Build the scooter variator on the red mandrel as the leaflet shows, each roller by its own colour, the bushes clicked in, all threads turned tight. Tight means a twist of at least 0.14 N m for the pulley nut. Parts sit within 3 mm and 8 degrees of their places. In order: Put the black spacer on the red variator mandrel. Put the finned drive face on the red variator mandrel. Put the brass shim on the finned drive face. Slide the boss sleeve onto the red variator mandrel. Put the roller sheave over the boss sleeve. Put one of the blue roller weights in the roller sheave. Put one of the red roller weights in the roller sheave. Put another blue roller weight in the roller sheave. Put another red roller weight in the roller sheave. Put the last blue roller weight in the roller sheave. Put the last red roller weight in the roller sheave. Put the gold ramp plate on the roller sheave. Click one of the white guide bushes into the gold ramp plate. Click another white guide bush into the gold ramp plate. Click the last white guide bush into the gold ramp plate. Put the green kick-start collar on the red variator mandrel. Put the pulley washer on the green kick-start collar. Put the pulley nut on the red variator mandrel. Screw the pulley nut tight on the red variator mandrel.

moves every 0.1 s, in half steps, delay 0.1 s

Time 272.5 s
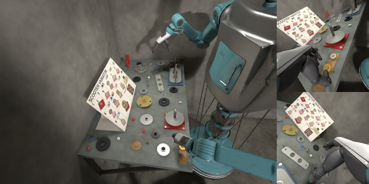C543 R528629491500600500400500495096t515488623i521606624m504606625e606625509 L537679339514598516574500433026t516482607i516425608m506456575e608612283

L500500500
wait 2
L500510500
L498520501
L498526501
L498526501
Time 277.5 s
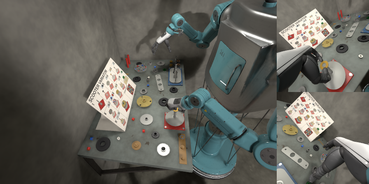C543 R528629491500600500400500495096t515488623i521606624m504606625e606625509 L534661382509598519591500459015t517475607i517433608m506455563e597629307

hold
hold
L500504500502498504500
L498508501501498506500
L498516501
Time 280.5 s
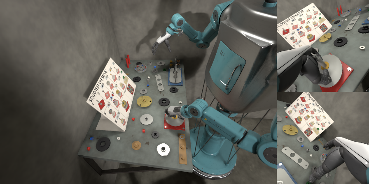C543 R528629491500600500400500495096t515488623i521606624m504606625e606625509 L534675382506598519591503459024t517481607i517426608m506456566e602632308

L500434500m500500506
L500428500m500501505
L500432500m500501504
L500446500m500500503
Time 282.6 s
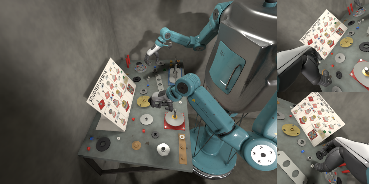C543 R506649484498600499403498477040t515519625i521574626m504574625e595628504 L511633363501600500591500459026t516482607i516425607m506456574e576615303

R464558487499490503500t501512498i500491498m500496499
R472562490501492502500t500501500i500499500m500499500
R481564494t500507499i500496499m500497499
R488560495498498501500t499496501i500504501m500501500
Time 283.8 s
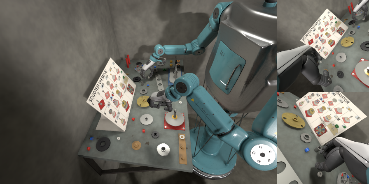C543 R498674481497600499405497469035t515522624i521572625m504572625e593631498 L511633363500600500591500459026t516482607i516425607m506456574e576615303

hold
R493496495500496500500
R482492487500488500500
R468488478500480500500
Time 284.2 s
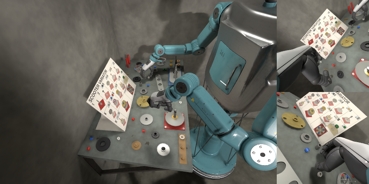C543 R497673480497600499406497467035t515522624i521572625m504572625e590631498 L511633363500600500591500459026t516482607i516425607m506456574e576615303

R458488472500474500500
R455490470500472500500
R460496471500476500500
R474508480500484500500
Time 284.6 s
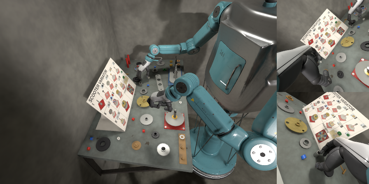C543 R488671475497600498413497450035t515522624i521572625m504572625e579627497 L511633363500600500591500459026t516482607i516425607m506456574e576615303

R488518490500492500500
R496514497 L500500500
hold
hold
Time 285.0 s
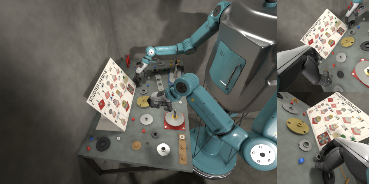C543 R486674473497600498416497446035t515522624i521572625m504572625e577627496 L511633363500600500591500459026t516482607i516425607m506456574e576615303

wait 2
R493508495
R485516488
R485522488
R489526492
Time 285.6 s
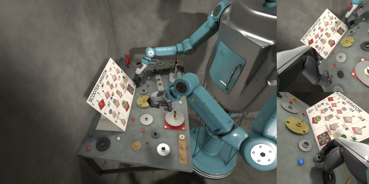C543 R484676471498600498416497446035t515522624i521572625m504572625e575627493 L511633363500600500591500459026t516482607i516425607m506456574e576615303

R495528498
R499524498
R500514500
hold
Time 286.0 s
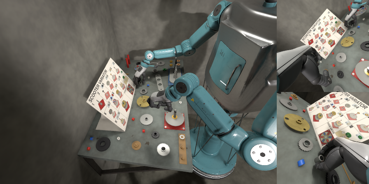C543 R483681470498600498416497446035t515522624i521572625m504572625e574627492 L511633363500600500591500459026t516482607i516425607m506456574e576615303

R500500500
hold
Rt500503500i500497500m500498500
Rt500506500i500495500m500496500
Ri500495500
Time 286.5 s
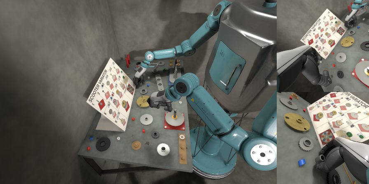C543 R483681470497600498416497446030t515524624i521569625m504570625e574627492 L511633363500600500591500459026t516482607i516425607m506456574e576615303

Rt500505500i500495500m500496500
Rt500504500i500495500m500496500
Rt500504500i500495500m500496500
Rt500504500i500495500m500496500
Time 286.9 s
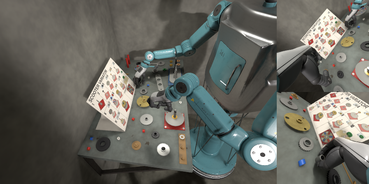C543 R483681470497600498416497446019t515530624i521563626m504565625e574627492 L511633363500600500591500459026t516482607i516425607m506456574e576615303

Rt500504500i500494500m500496501
Rt500499500i500499500m500496501
Ri500500499m500495500
Rt501504499i500496499m500499499
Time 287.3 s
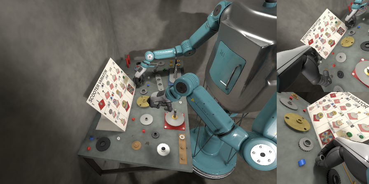C543 R483681470497600498416497446017t515529625i521562626m504561626e574627492 L511633363500600500591500459026t516482607i516425607m506456574e576615303

Rt501512497i500491498m500499499
Rt502518495i499488497m500497498
Rm500496498
hold
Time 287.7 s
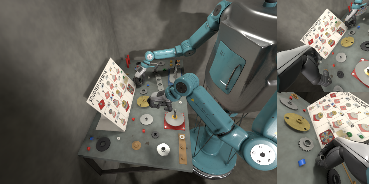C543 R483681471497600498416497446014t514531624i521560626m504561625e574627492 L511633363500600500591500459026t516482607i516425607m506456574e576615303

hold
R500488500
R501474497
R506458490500498500500t502517495i499488496
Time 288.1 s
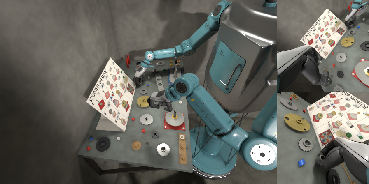C543 R483679470497600498416497446014t514531624i521560626m504561625e574627492 L511633363500600500591500459026t516482607i516425607m506456574e576615303

R513450477
R527450452500494500500t502519494i499486495m500495498e519512497
R542454429500492500500t503520493i499485494m500494498
R549462413500492500500
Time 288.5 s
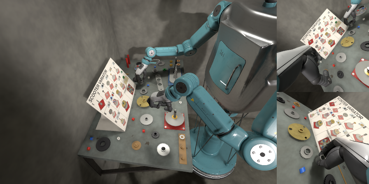C543 R488669461497600498418497443013t514532624i521560626m504561625e577629492 L511633363500600500591500459026t516482607i516425607m506456574e576615303

R552470410500492500500
R553476407498490501500
R553476407497490499500
R553478407499490498500
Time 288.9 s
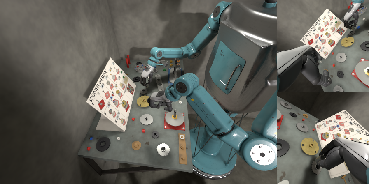C543 R500663442497600498422496438013t514532624i520560626m503561625e582633488 L511633363500600500591500459026t516482607i516425607m506456574e576615303

R553478407500490500500
R553478407500490500500
R554478409499490498500
R554478409499490498500e506514447
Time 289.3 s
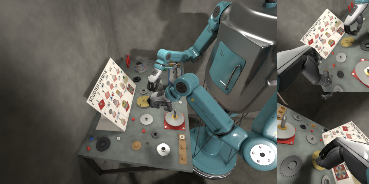C543 R511658422497600498427496432013t514532624i520560626m503561625e583636479 L511633363500600500591500459026t516482607i516425607m506456574e576615303

R553478407500492500500e503512446
R554478404500490500500e487502466
R553478407500490500500e466490486
R552478410499490498500e452482491
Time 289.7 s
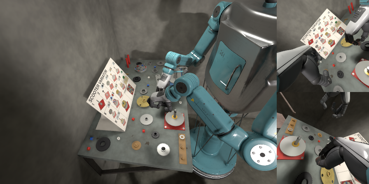C543 R522654402497600498431497427013t514532624i520560626m503561625e581637472 L511633362500600500591500459026t516482607i516425607m506456574e576615303

R552482410499490498500e449480484
R550486415500492500500e451480476
R542492426500494500500e468488469
R527504452497494499500
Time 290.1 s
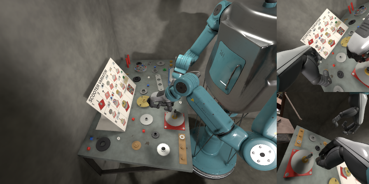C543 R533651385497600498435497424013t514532624i520560626m503561625e571633467 L511633362500600500591500459026t516482607i516425607m506456574e576615303

R515514476
R505514493
R501504497500500500500
R500500500
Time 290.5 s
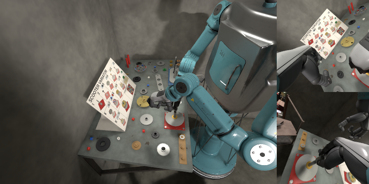C543 R535653381498600497437496423013t514532624i520560626m503561625e572633465 L511633363500600500591500459026t516482607i516425607m506456574e576615303

hold
hold
hold
R499502503498500496500
R499506503497500495500
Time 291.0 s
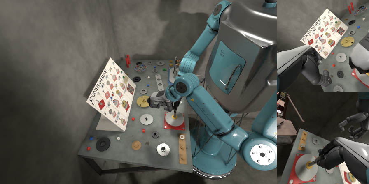C543 R535653382499600497437497423013t514532624i520560626m503561625e572633465 L511633363500600500591500459026t516482607i516425607m506456574e576615303

R501516502497500495500
R500522500
R500524500
R500522500
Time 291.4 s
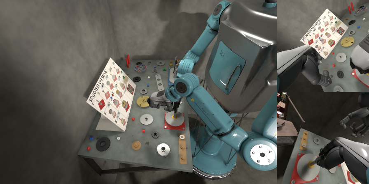C543 R535657382501600496437497423013t514532624i520560626m503561625e573634466 L511633363500600500591500459026t516482607i516425607m506456574e576615303

R500514500
hold
hold
hold
R500512500
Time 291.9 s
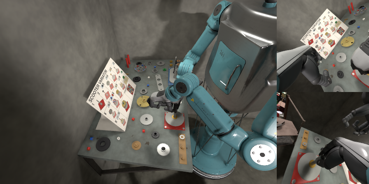C543 R535659382501600496437497423013t514532624i520560626m503561625e574634467 L511633363500600500591500459026t516482607i516425607m506456574e576615303

R500526500
R501538502
R500542500
R502536499
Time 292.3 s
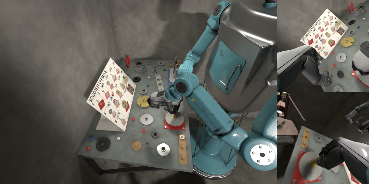C543 R535665382501600496437497423013t514532624i520560626m503561625e576635468 L511633363500600500591500459026t516482607i516425607m506456574e576615303

R500528500t502520493i500484494m501495498
R500516500
hold
hold
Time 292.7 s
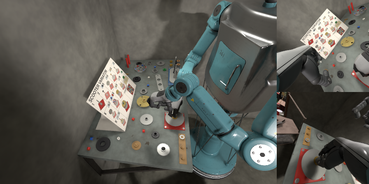C543 R535670382501600496437497423013t513532624i522559626m504561625e578636468 L511633363500600500591500459026t516482607i516425607m506456574e576615303

hold
R500500500t502510497i499492497m500497499
Rt501500500i499500500m500499500
Rt500499500i500501500m500501500
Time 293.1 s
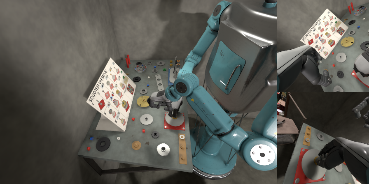C543 R535670382501600496437497423014t513531624i522559626m504561625e578636468 L511633363500600500591500459026t516482607i516425607m506456574e576615303

Rt500499500i500502500m500502500
R500498500t500499500i500502500m500503500
R500492500t500498500i500503500m500503500
R500478500t501492500i500509500m500508500
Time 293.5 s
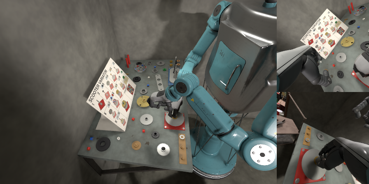C543 R535670382501600496437497423019t513529625i522562626m504564626e577636468 L511633363500600500591500459026t516482607i516425607m506456574e576615303

R500462500t502493500i500509500
R500442500
R500428500
R500436500
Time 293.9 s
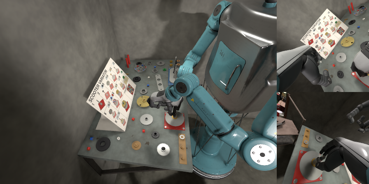C543 R535660382501600495437497423034t514522625i522571626m504571626e574634466 L511633363500600500591500459026t516482607i516425607m506456574e576615303

R500454500
R500476500
hold
hold
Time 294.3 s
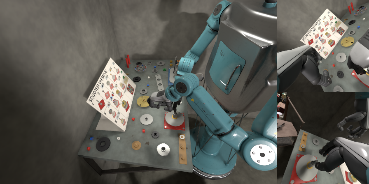C543 R535652382501600496437497423034t515522624i522571626m504571626e572633465 L511633363500600500591500459026t516482607i516425607m506456574e576615303

hold
Rt500498501i500503500m500501500
Rt500485502i500519499m500510500
Rt498466497i500539492m500528497
Rt499454488i500547485m500544490
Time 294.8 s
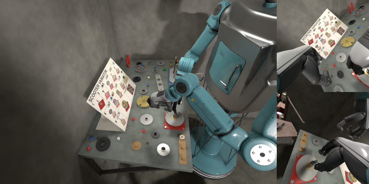C543 R535652382501600496437497423064t514507626i522591625m504583626e572633465 L511633363500600500591500459026t516482607i516425607m506456574e576615303

Rt501457481i499539483m500546484
Rt502473483i500522487
Rt502488491m500516491
hold
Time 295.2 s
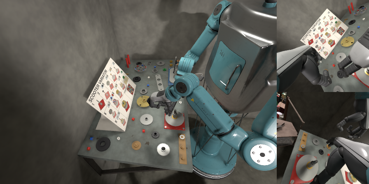C543 R535652382501600496437497423096t515465608i521629607m504628610e572633465 L511633363500600500591500459026t516482607i516425607m506456574e576615303

Rt500498498
R496500509500502500500t500506505i500495505m500495504
R491502525500504500500t500506505i500489509m500494505
R483506550501508502500t500509507
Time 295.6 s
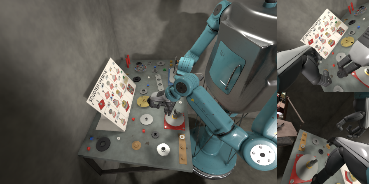C543 R534652384501600496436497424096t515468611i521625611m504626612e572633467 L511633362500600500591500459026t516482607i516425607m506456574e576615303

R474508575501510502500t500503502i500495504m500495504
R468508594500514500500i500498502m500495504
R465510602500516500500t500501500
R464510604500516500500t500502501
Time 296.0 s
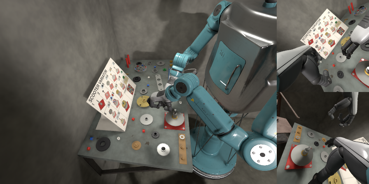C543 R528654402500600495429497430096t515472613i521619616m504620617e576633481 L511633363500600500591500459026t516482607i516425607m506456574e576615303

R464510604501514502500
R463510605503516501500
R463510605502516499500t500501501
R463510605500516500500i500497501m500498500e520466573
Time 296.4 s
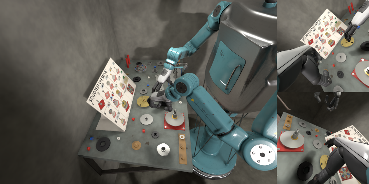C543 R520656424499600496421497438096t515474615i521619616m504620617e580628497 L511633363500600500591500459026t516482607i516425607m506456574e576615303

R464510604501516502500i499500500m501500500
R464508604501516502500i500501499
R464510604502516499500m500501500
R463510605502516499500
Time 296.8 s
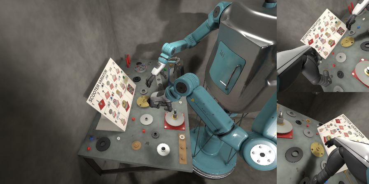C543 R512657446498600497415497448096t515475616i521619616m504620617e585620511 L511633363500600500591500459026t516482607i516425607m506456574e576615303

R463510605500516500500
R464510604501516502500
R464510604501516502500
R464510604503516501500
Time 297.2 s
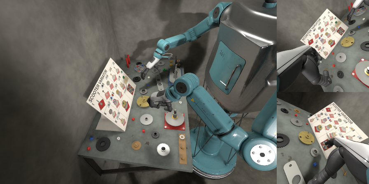C543 R504659469497600497409496458096t515475616i521619616m504620617e588613519 L511633363500600500591500459026t516482607i516425607m506456574e576615303

R463510605502516499500
R463510605500516500500
R464510604501516502500
R464510603501516502500
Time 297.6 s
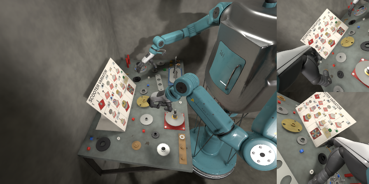C543 R497662491497600498405497469096t515475616i521619616m504620617e589608523 L511633363500600500591500459026t516482607i516425607m506456574e576615303

R464512603503514501500
R464518603502514499500
R464522603502516499500
R466530595501516502500
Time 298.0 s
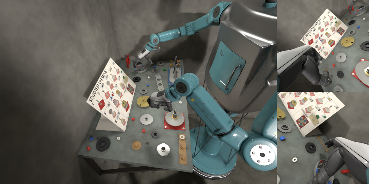C543 R489665513497600499402497479096t515475616i521619616m504620617e584607522 L511633363500600500591500459026t516482607i516425607m506456574e576615303

R471540583501512502500
R481544559503508501500
R491540530
R497528511502502499500
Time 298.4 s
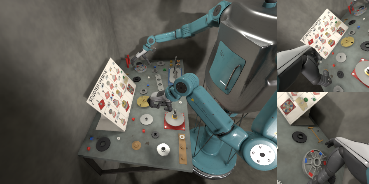C543 R484673526497600499401496485096t515475616i521619616m504620617e577609517 L511633363500600500591500459026t516482607i516425607m506456574e576615303

R499514503
hold
hold
hold
hold
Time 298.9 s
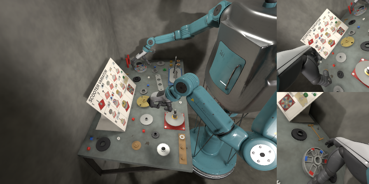C543 R484675526497600500401497486096t515475616i521619616m504620617e576610516 L511633363500600500591500459026t516482607i516425607m506456574e576615303

R499514498500502500500
R499528498
R499536498
R498534501
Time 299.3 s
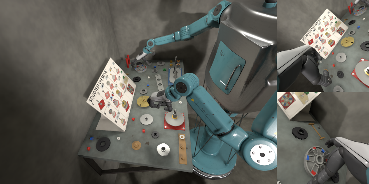C543 R484679526497600500401497487096t515475616i521619616m504620617e575611514 L511633363500600500591500459026t516482607i516425607m506456574e576615303

R500532500
R500528500
R500518500
hold
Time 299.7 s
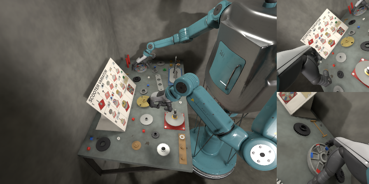C543 R484685526497600499401497487096t515475616i521619616m504620617e572613511 L511633363500600500591500459026t516482607i516425607m506456574e576615303

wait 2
Rt500504502i500496503m500495503
Rt500505503
Ri500496503m500495503
Ri500495503m500495503
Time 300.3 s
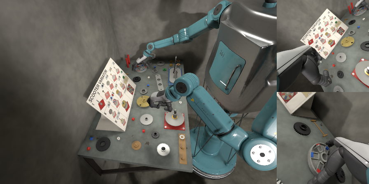C543 R484685526497600500401497487096t515478618i521616618m504615620e572613511 L511633363500600500591500459026t516482607i516425607m506456574e576615303

Ri500495503m500496503
Rt500502501i500495503m500496503
Rt500502501i500501500m500495503
Rt500503501i500501499m500495502
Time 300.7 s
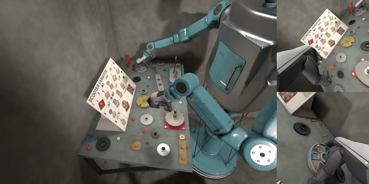C543 R484685526497600500401497487096t515481619i521612621m504611623e572613511 L511633362500600500591500459026t516482607i516425607m506456574e576615303

Rt500504503m500494502
Rm500499500
Rt500505503
Ri500497501m500498500
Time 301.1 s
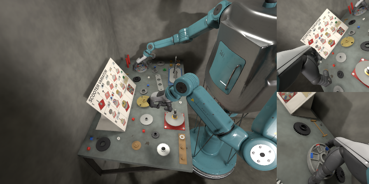C543 R484685526497600500401497487096t515482621i521613620m504608625e573613511 L511633363500600500591500459026t516482607i516425607m506456574e576615303

Rt500515503i500491503m500493501
Rt500523504i499486505m500488502
Rt500523503i499486504m500487502
Rt500519503
